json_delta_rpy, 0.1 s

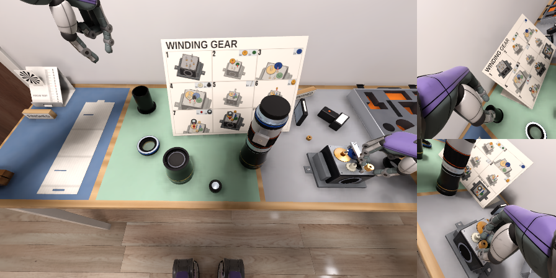R 320 -413 118, -1 -1 -100, 90 44 -1, 19, tips 15 30 124, 24 63 125, 7 64 125, -10 40 66. L 481 220 323, 0 0 -100, -87 50 0, 11, tips 15 -28 124, 15 -65 126, 6 -44 74, -10 -40 66. Base. Head 0 57. Camera 139 0 523, 54 0 -84, 0 -100 0

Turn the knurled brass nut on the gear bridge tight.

{"right": {"rotation": {"roll": 0.0, "pitch": 0.0, "yaw": 6.7}, "grip": 0.19}}
